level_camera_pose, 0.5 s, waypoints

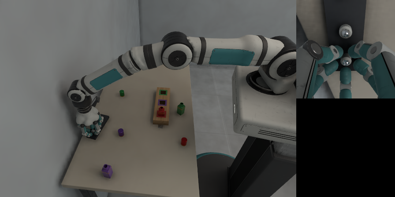R -282 739 567, 0 100 0, 30 0 -96, 24, tips 0 -20 146, 19 -6 147, 12 16 147, -12 16 147, -19 -6 147. Base. Camera 771, -1 68 73, 100 2 0
R429685392500600500530500404024t500500500i500500500m500500500r500500500l500500500 B500500500

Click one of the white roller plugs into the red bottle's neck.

R429686392500600500530500404000t500508500i491503500m494493500r506492500l508503500
